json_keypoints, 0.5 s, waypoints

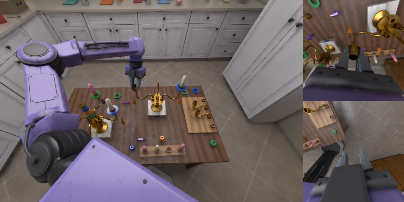R 522 -359 407, 0 0 -100, 39 -92 0, 35. L 463 329 259, -29 -4 -96, 14 -99 0, 27. Base. Head 29 54. Camera 114 35 745, 51 28 -81, 48 -88 0
{"right": {"points": [522.8, -358.8, 526.9, 511.6, -333.6, 406.9, 533.2, -384.5, 406.9]}, "left": {"points": [497.2, 333.9, 373.5, 466.1, 306.1, 258.6, 459.5, 352.2, 258.7]}, "base": [0.0, 0.0, 0.000], "head": [0.498, 0.948]}

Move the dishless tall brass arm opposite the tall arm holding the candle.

{"right": {"points": [522.8, -359.0, 526.7, 511.6, -333.8, 406.7, 533.2, -384.7, 406.7]}, "left": {"points": [497.5, 333.2, 372.1, 467.1, 298.7, 257.0, 458.4, 359.7, 257.5]}, "head": [0.497, 0.948]}
